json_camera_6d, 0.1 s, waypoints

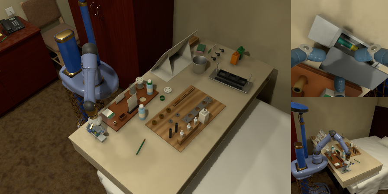R -316 219 1722, 7 67 74, -75 -46 48, 48, tips 0 -31 134, 28 16 134, -28 16 134. Base. Camera 2332, -5 -67 -74
{"arm": {"position": [-0.316, 0.219, 1.722], "rotation": [-0.662, 0.588, -0.465, -0.747, -0.459, 0.482], "gripper": 0.048, "thumb": [0.000, -0.031, 0.134], "index": [0.028, 0.016, 0.134], "middle": [-0.028, 0.016, 0.134]}, "base": [0.000, 0.000, 0.000]}

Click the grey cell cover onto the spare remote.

{"arm": {"position": [-0.326, 0.239, 1.730], "rotation": [-0.660, 0.595, -0.458, -0.744, -0.436, 0.506], "gripper": 0.034, "thumb": [0.000, -0.030, 0.133], "index": [0.023, 0.014, 0.132], "middle": [-0.023, 0.015, 0.133]}, "base": [0.000, 0.000, 0.001]}
